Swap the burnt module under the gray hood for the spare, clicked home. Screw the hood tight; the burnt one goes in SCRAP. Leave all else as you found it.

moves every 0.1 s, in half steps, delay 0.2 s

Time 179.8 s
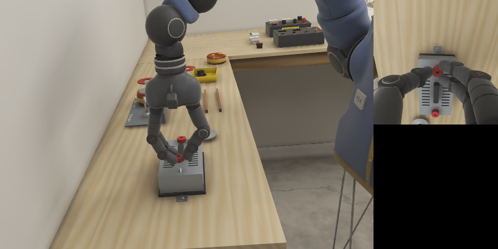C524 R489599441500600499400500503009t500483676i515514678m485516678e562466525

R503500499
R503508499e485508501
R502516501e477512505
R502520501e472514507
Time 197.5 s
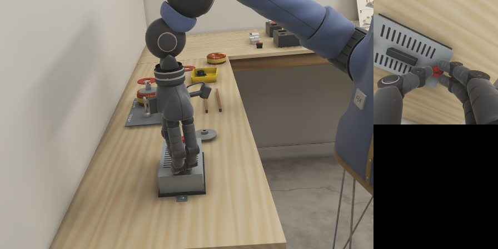C524 R488604442500600499527499404008t500483676i515513678m485515678e509505549

R509504499500596500500e481526500
R510504497501592498500t500507497i500494497e491512497
R508502496501584498500t500503499i500497499m500497499e506492494
R508502496502574501500t500499500i500499500m500499500
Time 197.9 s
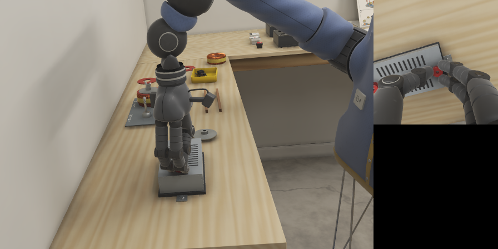C524 R488604442499600499466499406008t500484676i515513678m485516678e506509550

R507498498500532500500t500498500i500501500m500501500
R504494499500476500500t500496500i500502500m500502500
R502492501500430500500t500495500i500504499m500503499
R503490499500410500500t500495500i500508499m500505499e517476495
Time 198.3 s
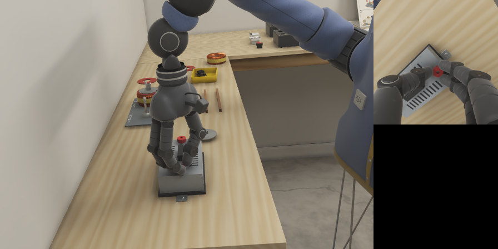C524 R489604442499600499429499430011t500483676i515515679m485518678e507509550

R501492498500402500500t500496501m500505500e519472494
R498496499500398500500i500504500m500502500e520474492
R498498499500400500500
R496498499500400500500t500499500e520476492
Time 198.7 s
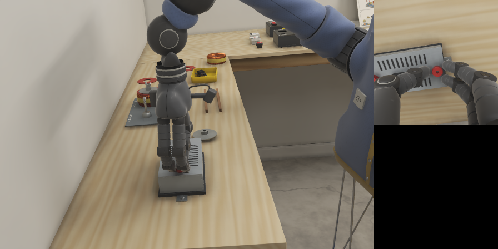C524 R489603442500600499487499401023t500477676i515523678m485523678e510504549

R499496497500400500500
R499496496499398502500e525472490
R499498496499396502500
R501498498500396500500e527472488
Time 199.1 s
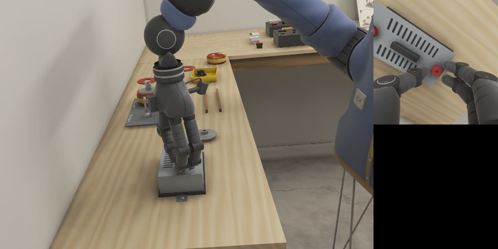C524 R488603442500600500557500418024t500476677i515523678m485523678e515498548

R499498496500396500500
R501496496500394500500
R501496496499394502500e531470485
R503498497499394502500
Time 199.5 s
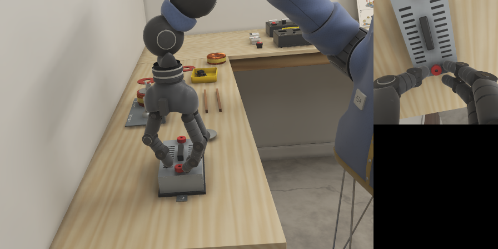C524 R487603442500600500598500479024t500476677i515523678m485523678e521491545

R504496495500396500500e534470482
R504498495500394500500
R504496495500392500500e538470482
R503498497499392502500
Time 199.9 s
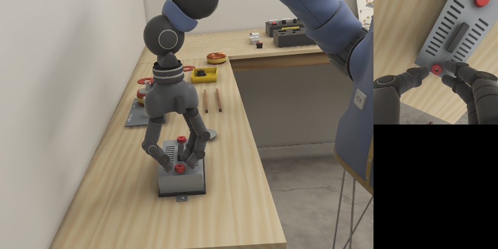C524 R488603441500600500584500554024t500476677i515523678m485523678e528485542

R505496498497390501500
R505496498500388500500e541474479
R504496499500390500500
R505498498500390500500
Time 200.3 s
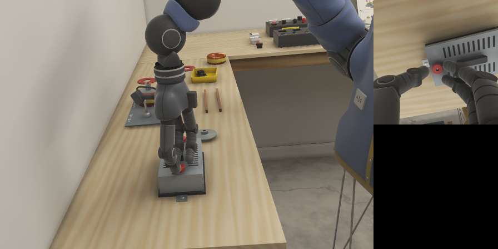C524 R488603441499600499520501598024t500476677i515523678m485523678e537478538

R504498499500390500500e543476473
R504500501499390502500
R506500502499390502500
R504502501500388500500
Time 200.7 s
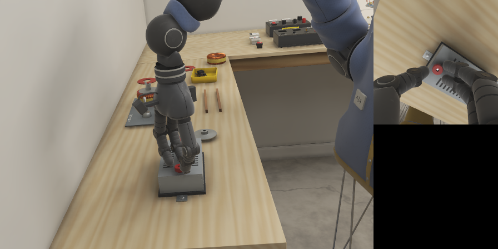C524 R489603441499600500444500583024t500476677i515523678m485523678e547472532

R504504501500390500500t500502500i500499500m500499500
R504506501500400500500t500505500i500495500m500496500e515496480
R504504501500418500500e486506504
R502502501500448500500t500505500i500495500m500496500e476510513
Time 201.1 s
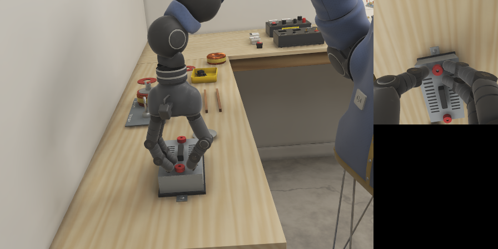C524 R489604441499600499401499517023t500477677i515522678m485522678e556469526

R500500500500478500500t500505500i500495500m500496500
Rt500505500i500495500m500496500
Rt500499500i500501500m500496500
Rt500501499i500499499m500500501
